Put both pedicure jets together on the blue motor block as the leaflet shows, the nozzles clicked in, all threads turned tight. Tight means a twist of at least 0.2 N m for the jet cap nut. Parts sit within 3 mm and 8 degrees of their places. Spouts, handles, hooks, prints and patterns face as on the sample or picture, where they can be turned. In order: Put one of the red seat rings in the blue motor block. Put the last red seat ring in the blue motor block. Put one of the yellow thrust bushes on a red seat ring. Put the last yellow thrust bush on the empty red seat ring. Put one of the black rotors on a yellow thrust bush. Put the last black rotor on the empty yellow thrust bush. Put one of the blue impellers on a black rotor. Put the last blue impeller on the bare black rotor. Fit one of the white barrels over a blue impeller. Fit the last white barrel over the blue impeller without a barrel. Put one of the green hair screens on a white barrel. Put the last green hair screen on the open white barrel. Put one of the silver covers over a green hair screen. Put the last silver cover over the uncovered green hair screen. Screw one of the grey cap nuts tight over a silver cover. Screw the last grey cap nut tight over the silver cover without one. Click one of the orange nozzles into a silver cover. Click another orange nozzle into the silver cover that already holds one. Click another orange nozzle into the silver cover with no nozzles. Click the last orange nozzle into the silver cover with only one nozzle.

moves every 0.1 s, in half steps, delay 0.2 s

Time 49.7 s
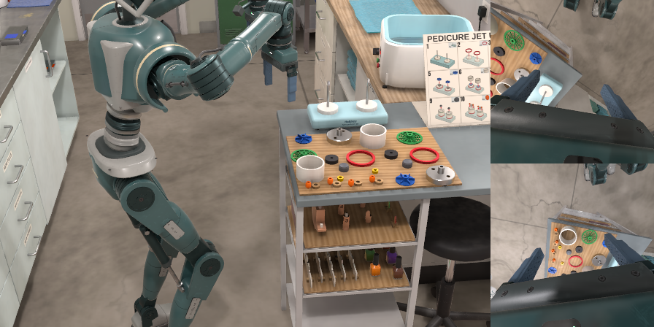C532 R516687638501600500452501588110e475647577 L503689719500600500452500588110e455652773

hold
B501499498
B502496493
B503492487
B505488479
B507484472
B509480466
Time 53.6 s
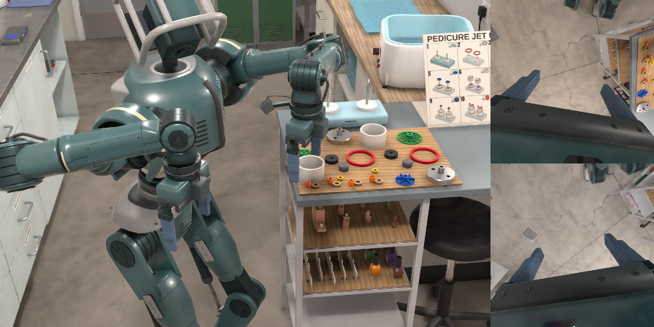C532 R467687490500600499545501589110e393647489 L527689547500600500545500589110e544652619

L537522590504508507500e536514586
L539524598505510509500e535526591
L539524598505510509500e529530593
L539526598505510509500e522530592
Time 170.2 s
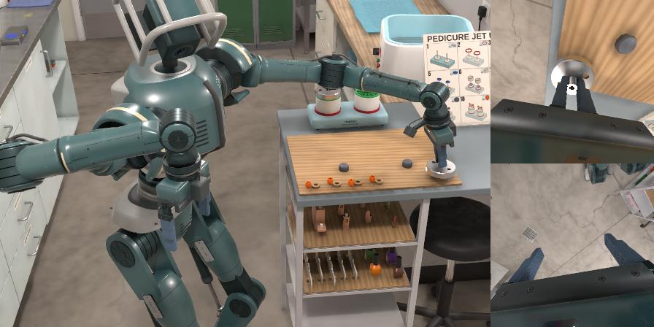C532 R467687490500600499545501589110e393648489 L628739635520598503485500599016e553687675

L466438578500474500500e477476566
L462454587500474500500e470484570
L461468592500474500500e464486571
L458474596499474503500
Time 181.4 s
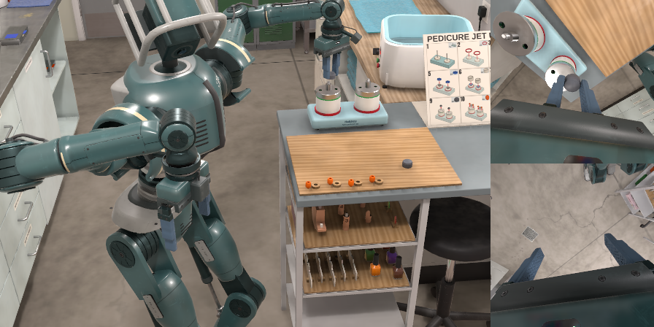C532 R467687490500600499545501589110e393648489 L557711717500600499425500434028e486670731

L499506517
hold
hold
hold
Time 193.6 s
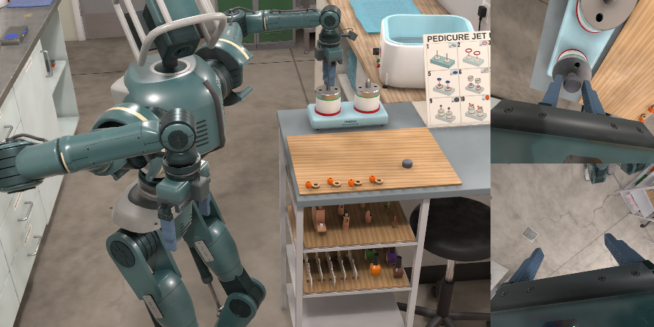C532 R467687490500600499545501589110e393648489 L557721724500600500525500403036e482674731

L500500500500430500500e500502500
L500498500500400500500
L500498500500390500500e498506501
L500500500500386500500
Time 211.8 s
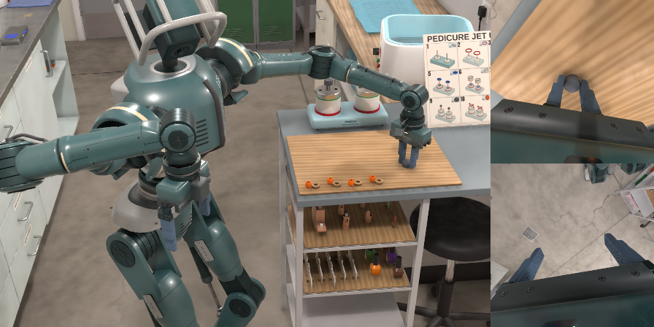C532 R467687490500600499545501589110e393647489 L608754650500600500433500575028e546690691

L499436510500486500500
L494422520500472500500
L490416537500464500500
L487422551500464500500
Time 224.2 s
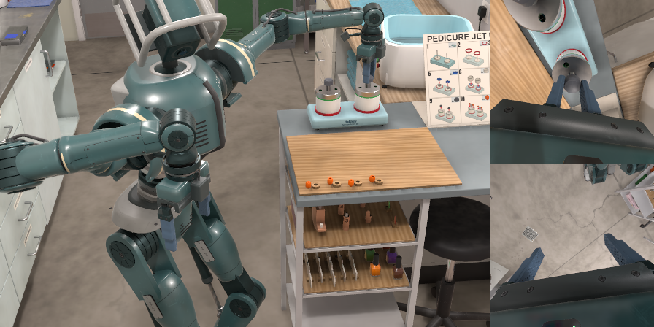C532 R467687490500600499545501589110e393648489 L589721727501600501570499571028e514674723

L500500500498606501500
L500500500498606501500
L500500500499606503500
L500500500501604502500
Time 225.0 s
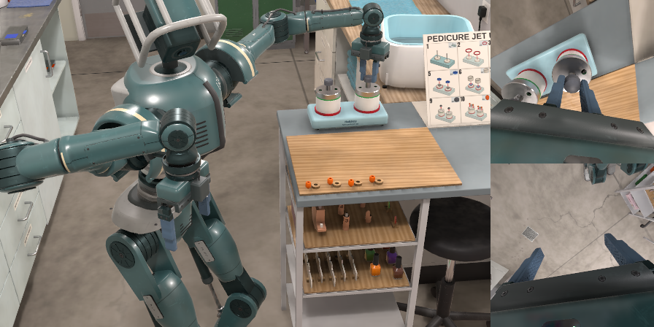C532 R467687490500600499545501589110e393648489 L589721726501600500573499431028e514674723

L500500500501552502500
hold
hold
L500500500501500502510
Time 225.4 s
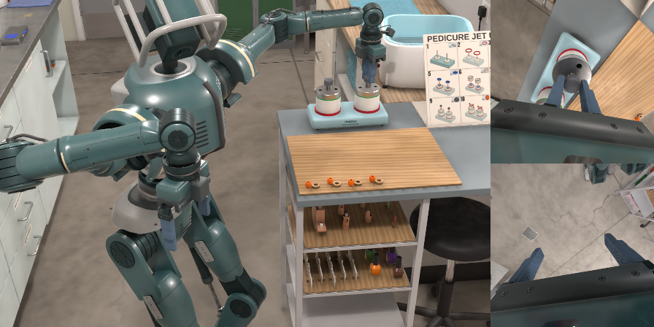C532 R467687490500600499545501589110e393648489 L589721726501600499538499408028e514674723

L500500500501500502508
L500500500501496502500
L500500500500462500500
L500500500500418500500
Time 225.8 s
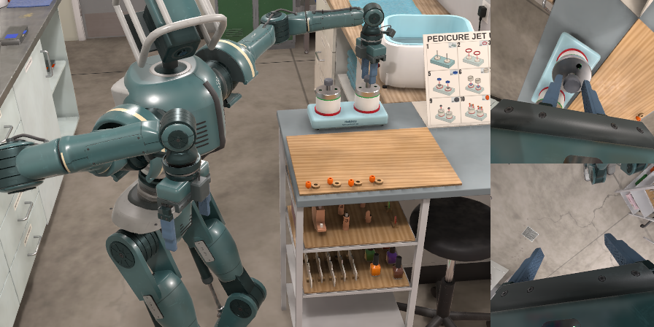C532 R467687490500600499545501589110e393648489 L589721726500600500539500408036e515674723

L500500500500394500500
L500500500501386502500
L498500501501386502500
L500502500500386500500
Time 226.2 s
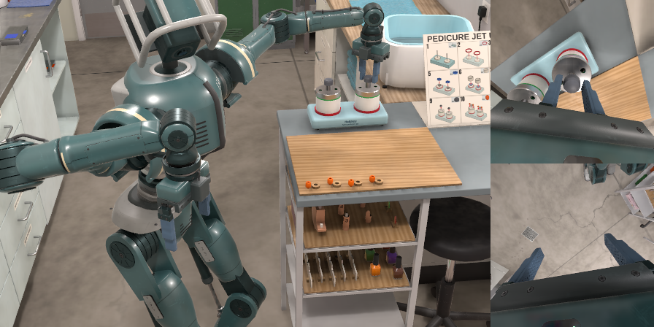C532 R467687490500600499545501589110e393648489 L589721726500600500589500454036e515674723

L500500500500386500500
L500500500500386500500
L500500500500384500500
L500500500500386500500
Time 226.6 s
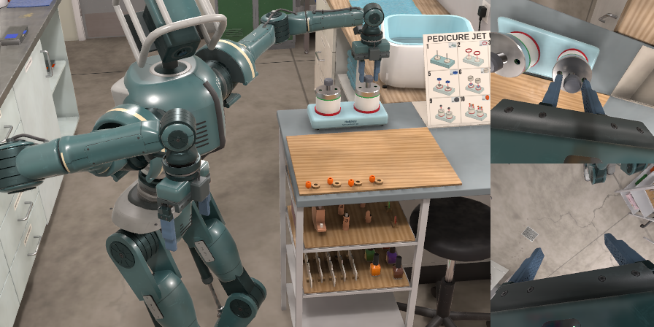C532 R467687490500600499545501589110e393648489 L589721726500600500594500535036e515674723

L500500500501386502500
L500500500501386502500
L500500500500386500500
L500500500500388500500
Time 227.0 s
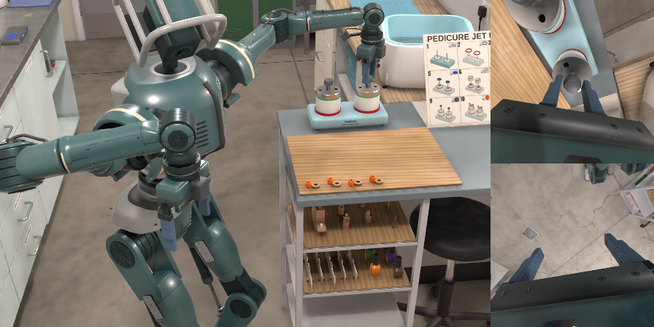C532 R467687490500600499545501589110e393648489 L589721726500600500537500593036e515674723

L500500500500386500500
L500500500500386500500
L500500500500386500500
L500500500500386500500
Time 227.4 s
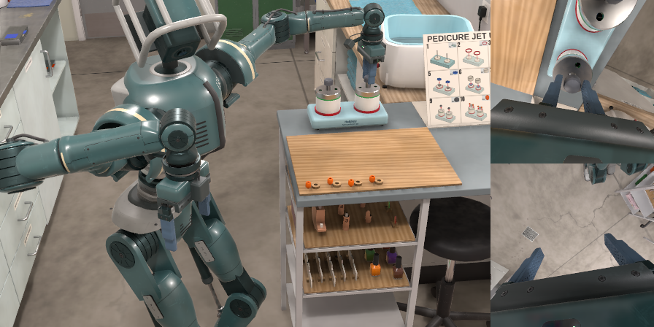C532 R467687490500600499545501589110e393648489 L589721726500600500456500590036e515673723

L500500500500388500500
L500500500500386500500
L500500500500386500500
L500500500500386500500
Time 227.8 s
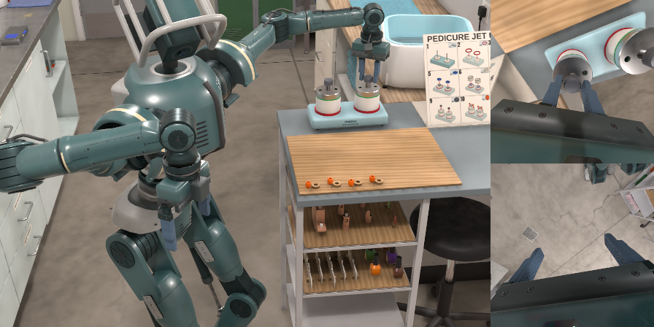C532 R467687490500600499545501589110e393648489 L589721726500600500404500528036e515673723

L500500500500386500500
L500500500500386500500
L500500500500386500500
L500500500500388500500
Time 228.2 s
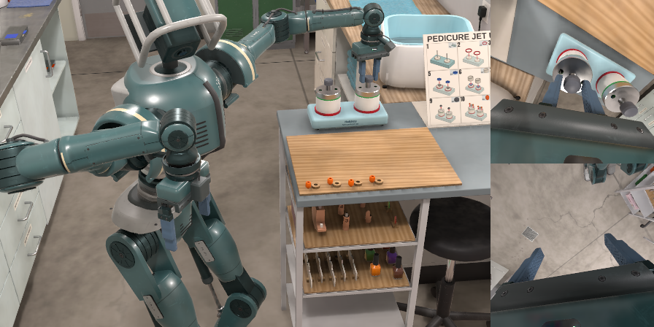C532 R467687490500600499545501589110e393648489 L589721726500600500415500448036e515673723

L500500500500424500500
L500500500500468500500
hold
L500500500500500500484
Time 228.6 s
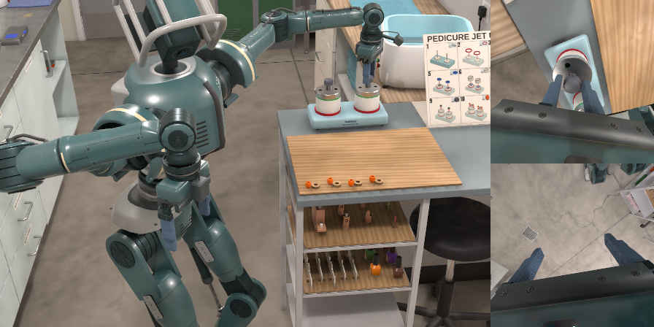C532 R467687490500600499545501589110e393648489 L589721726500600500454500411036e514673723

hold
hold
hold
L500500500500504500500
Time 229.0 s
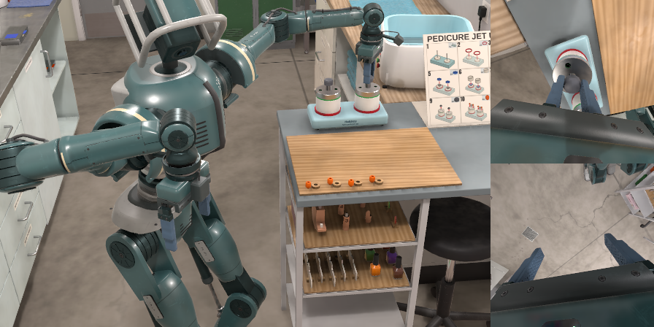C532 R467687490500600499545501589110e393648489 L589721726500600500455500411028e514673723

L500500500500538500500
L500500500500582500490
L500500500500606500500
L500500500500612500500
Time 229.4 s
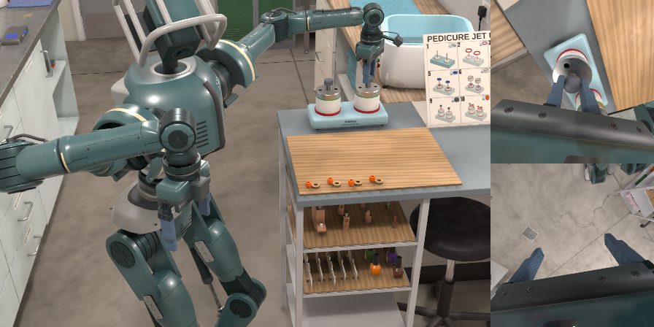C532 R467687490500600499545501589110e393648489 L589721726500600500439500421027e514673723

L500500500500614500500e499506503
L500500500500614500500
L500500500500614500500
L500500500500614500500
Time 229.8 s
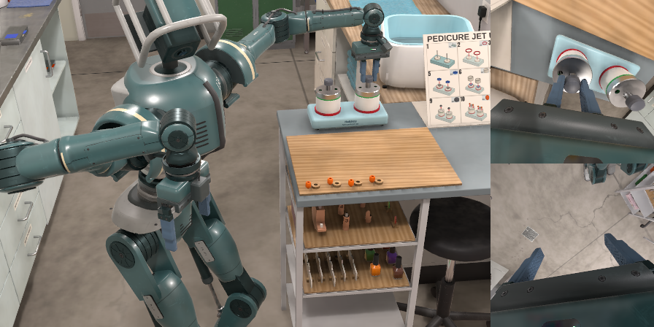C532 R467687490500600499545501589110e393648489 L589721726500600500400500501027e515674723

L500500500500612500500
L500500500500614500500
L500500500500614500500
L500500500500614500500
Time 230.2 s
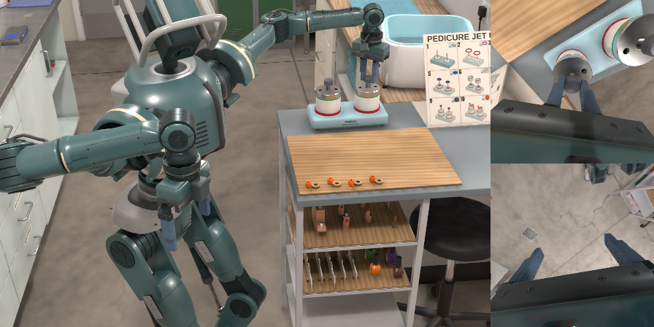C532 R467687490500600499545501589110e393648489 L589721726500600500434500575027e515673723

L500500500500612500500
L500500500500612500500
L500500500498616501500
L500500500498614501500
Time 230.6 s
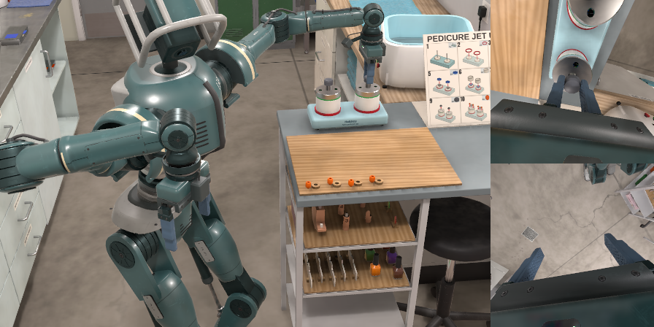C532 R467687490500600499545501589110e393648489 L589722727500600500500500600027e515673723

L500500500500612500500
L500500500500612500500
L500500500498614501500
L500500500500614500500
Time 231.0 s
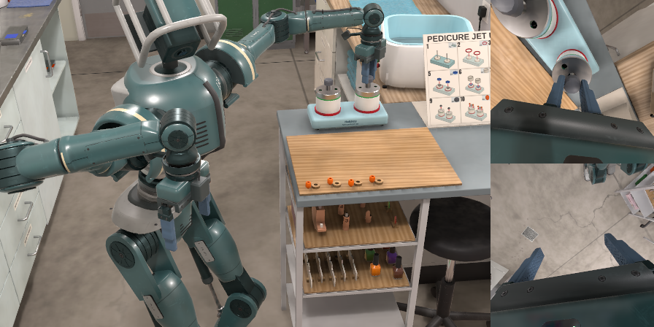C532 R467687490500600499545501589110e393648489 L589722727500600500580500559027e514673723

L500500500500614500500
L500500500500614500500
L500500500500614500500
L499500498500612500500
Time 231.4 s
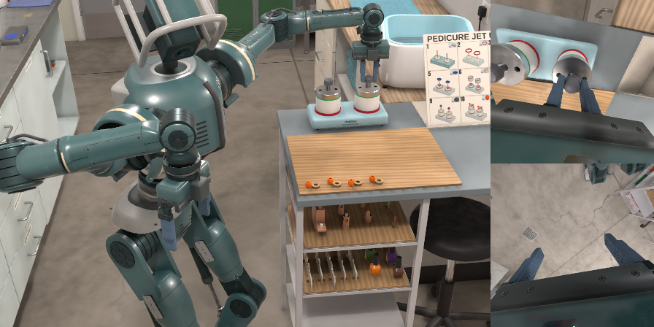C532 R467687490500600499545501589110e393648489 L589722727500600500598500480027e514673723

L499500498500614500500
L499500498500612500500
L500500500500578500500
L500500500500532500500
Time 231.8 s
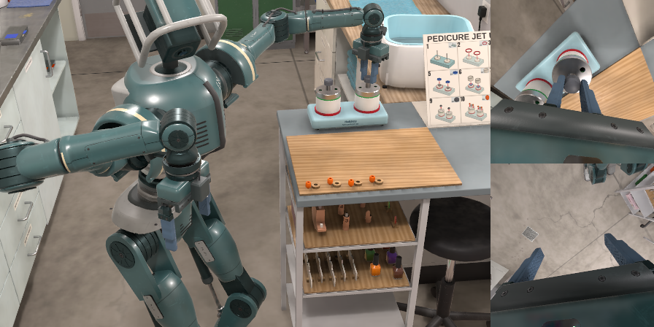C532 R467687490500600499545501589110e393648489 L589722727501600500552500414027e514673723

hold
hold
L499500498500500500510
L500500500500500500509
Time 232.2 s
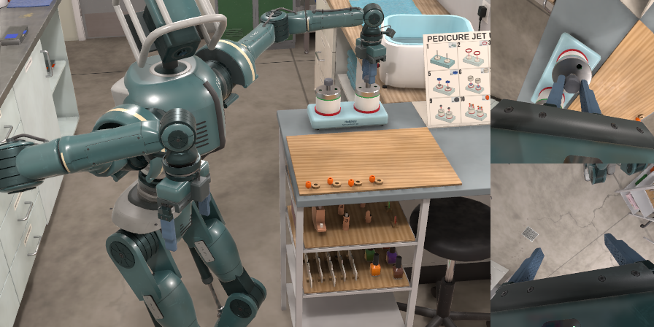C532 R467687490500600499545501589110e393648489 L589722727501600500539500408027e514673723

L500500500
hold
L500500500500496500500
L500500500500462500500
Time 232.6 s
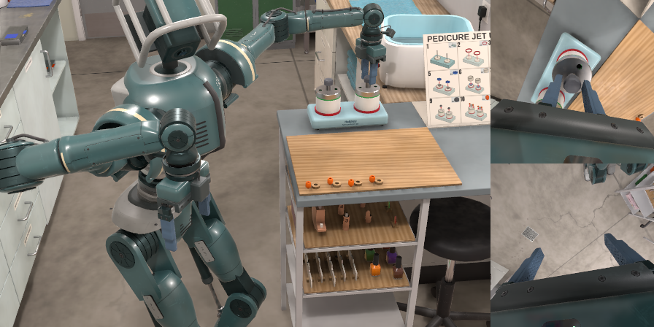C532 R467687490500600499545501589110e393648489 L589722726501600500539500408036e514673723

L500500500500418500500
L500500500500392500500
L500500500500388500500
L500500500500388500500
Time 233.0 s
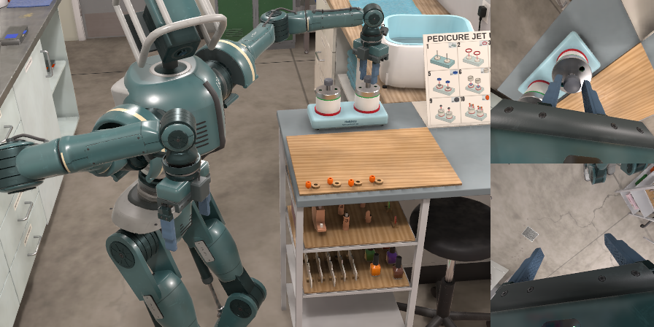C532 R467687490500600499545501589110e393648489 L589722726501600500578500438036e514673723

L500500500498386501500
L500500500498386501500
L500500500500386500500
L500500500500386500500
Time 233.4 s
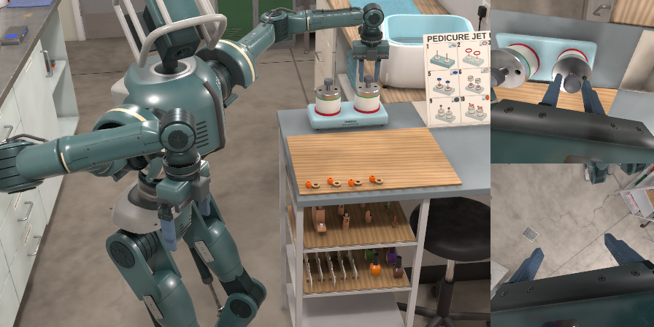C532 R467687490500600499545501589110e393648489 L589722726500600500599500515036e514673723

L500500500500386500500
L500500500500388500500
L500500500500388500500
L500500500498386501500
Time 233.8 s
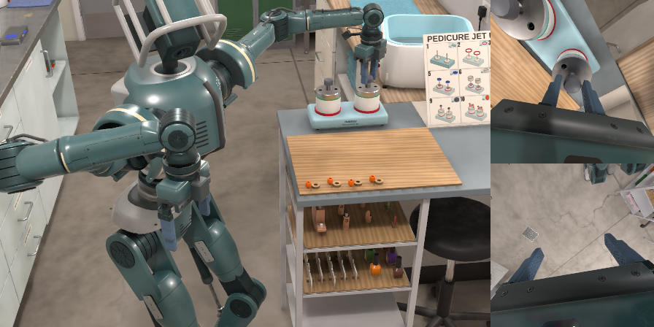C532 R467687490500600499545501589110e393648489 L589722726501600500555500583036e514672723

L500500500498386501500
L500500500500386500500
L500500500500386500500
L500500500500386500500
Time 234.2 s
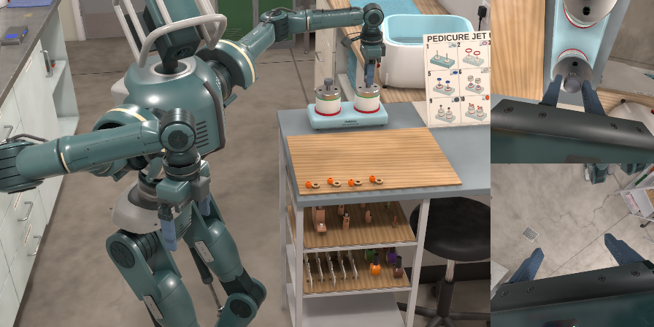C532 R467687490500600499545501589110e393648489 L589722726501600500475500597036e514672723

L500500500500386500500
L500500500500386500500
L500500500498386501500
L500500500498386501500
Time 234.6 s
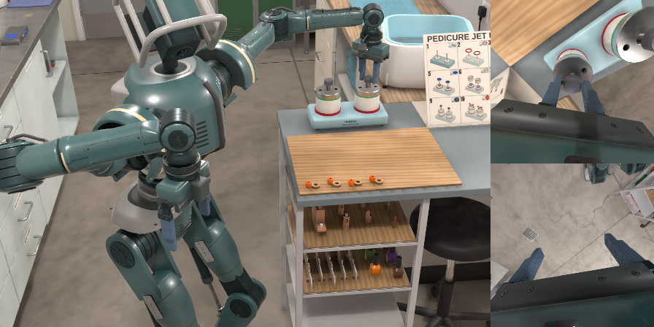C532 R467687490500600499545501589110e393648489 L589722726501600500411501547036e514672723

L500500500500386500500
L500500500500386500500
L500500500500386500500
L500500500500386500500
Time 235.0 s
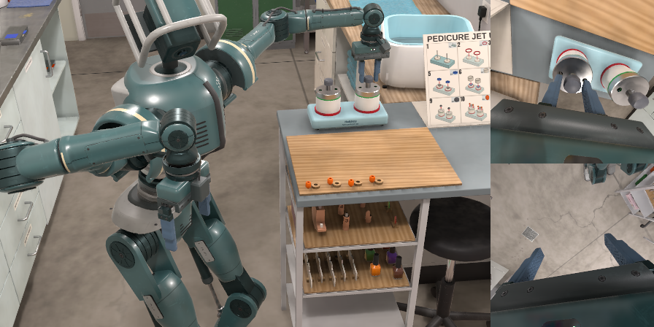C532 R467687490500600499545501589110e393648489 L589722726501600500406501466036e514672723

L500500500500390500500
L500500500500424500500
L500500500500468500500
hold
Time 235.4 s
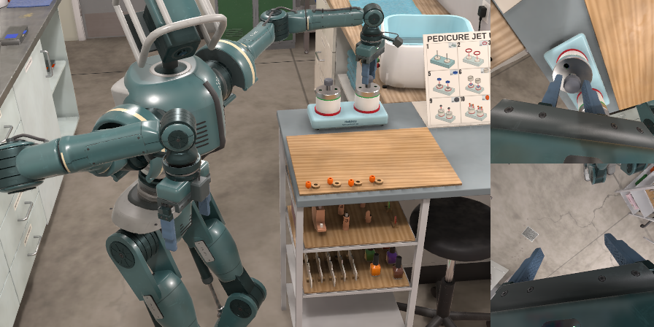C532 R467687490500600499545501589110e393648489 L589722726501600500453500412036e514672723

L500500500500500500483
hold
hold
hold
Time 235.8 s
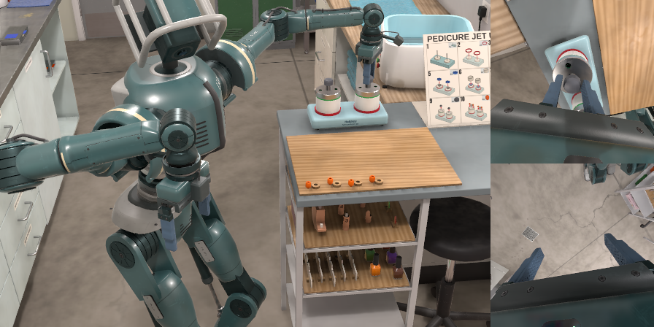C532 R467687490500600499545501589110e393648489 L589722726501600500456500410029e514672723

L500500500500504500500
L500500500500536500500
L500500500500578500500
L500502500500602500500
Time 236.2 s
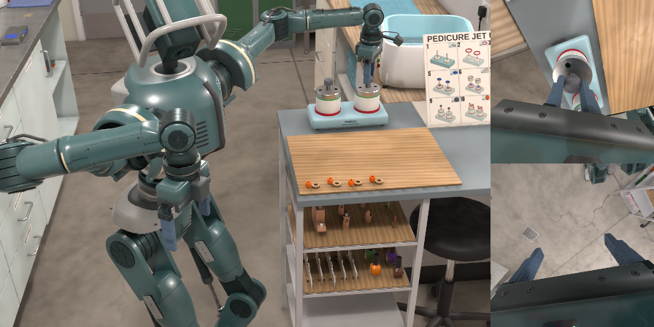C532 R467687490500600499545501589110e393648489 L589722726501600500447500415028e514672723

L500502500500608500500
L500502500500610500500
L500502500500610500500
L500502500500610500500
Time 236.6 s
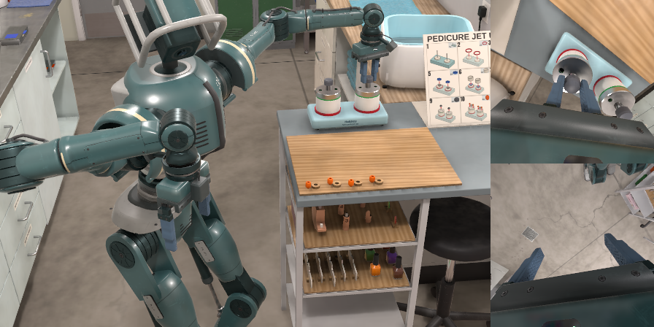C532 R467687490500600499545501589110e393648489 L589722726500600500403500476028e514672723

L500502500500608500500
L500504500500610500500
L500504500500610500500e497506502
L500504500500610500500
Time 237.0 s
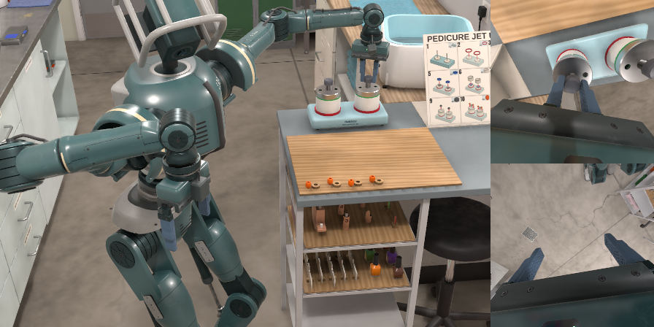C532 R467687490500600499545501589110e393648489 L589722726500600500410500544028e514672723

L500504500500610500500
L500504500499610498500
L500506500499608498500
L500506500499594498500
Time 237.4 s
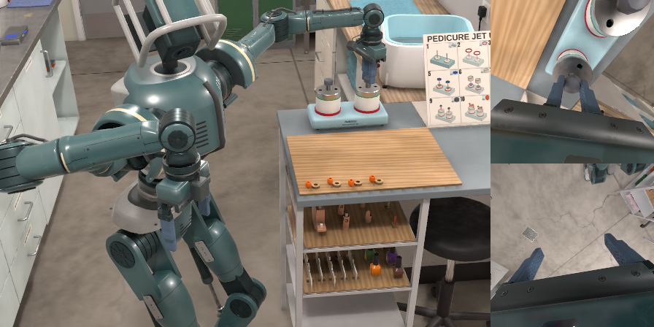C532 R467687490500600499545501589110e393648489 L589722726500600500479500598028e514673723

L500506500499576498500
L500506500500566500500
L500508500500564500500
L500508500500564500500
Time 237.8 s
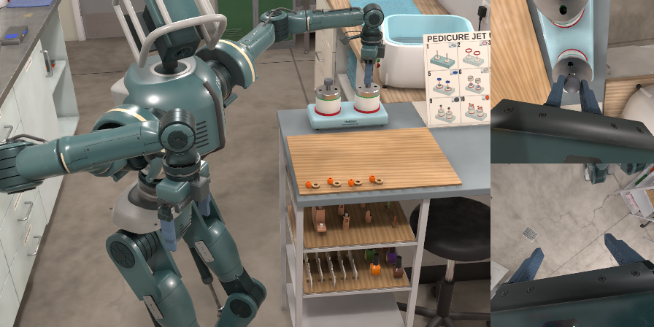C532 R467687490500600499545501589110e393648489 L589722727500600500538500593028e514673723

L500508500500564500500
L500508500500564500500
L500508500500562500500
L500508500500544500500
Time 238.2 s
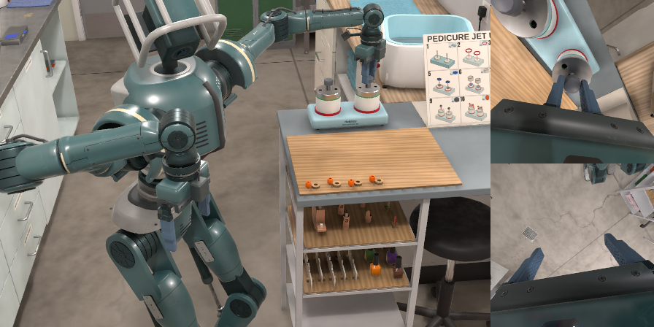C532 R467687490500600499545501589110e393648489 L589722727501600500575500566028e514672723

L500508500500520500500
hold
hold
L501502502500500500500
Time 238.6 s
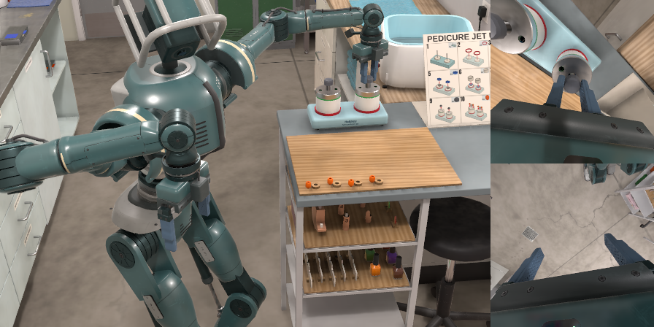C532 R467687490500600499545501589110e393648489 L589722727501600500586499552028e514672723

hold
hold
hold
L500500500
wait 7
L500500500500500500510
L500500500500500500508
hold
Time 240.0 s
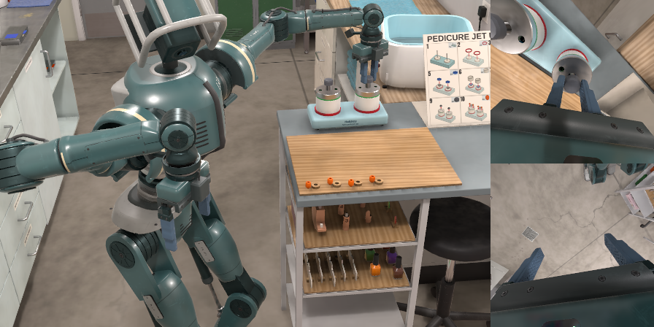C532 R467687490500600499545501589110e393648489 L589722727501600500585500552029e514672723

hold
hold
L500484500500504500500
L499464498
L493450476500498500500
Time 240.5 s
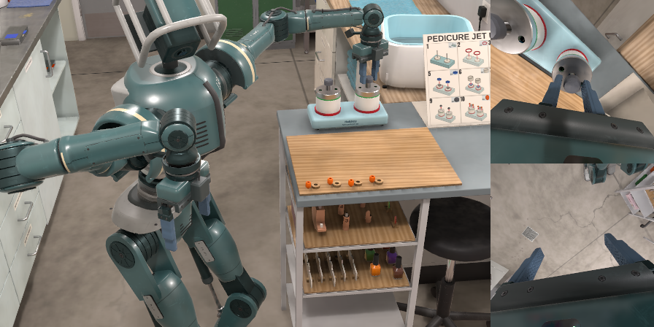C532 R467687490500600499545501589110e393648489 L589721727501600500586500551036e514672723

L481450446500492500490
L470466420500488500500
L462490404500486500500
L460508398498486501500
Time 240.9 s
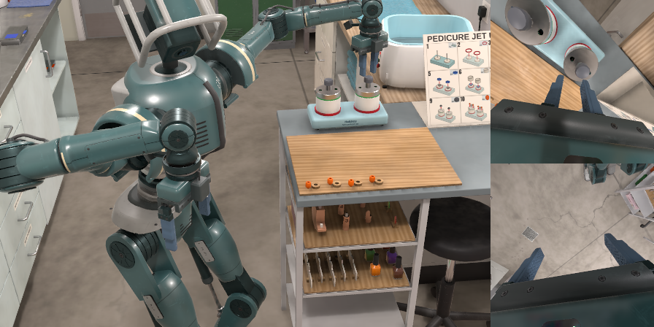C532 R467687490500600499545501589110e393648489 L585711717501600500584499555026e512670724

L459518396498486501500
L462520396498486501500
L461520395498486501500
L462520396498486501500
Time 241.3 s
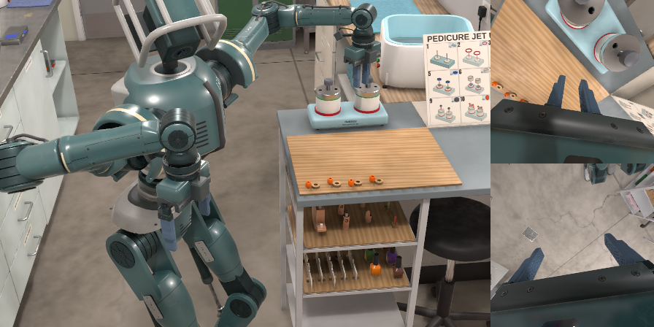C532 R467687490500600499545501589110e393648489 L577714695501600501578499563026e508667725

L461520399498486501500
L460520398498486501500
L461520399498486501500
L463520398499486503500
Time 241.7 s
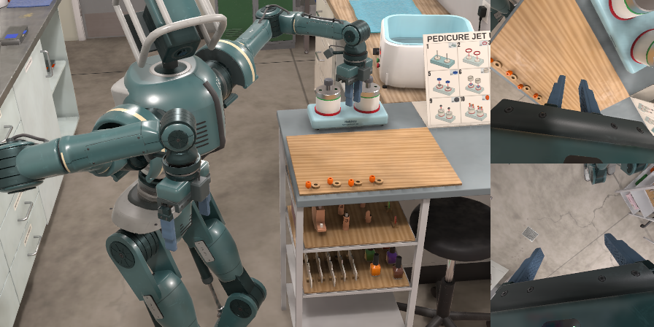C532 R467687490500600499545501589110e393648489 L568718673501600500571499571026e513671724

L463520398498486501500
L463522398500484500500
L461524399500484500500e565564446
L464534403498486501500
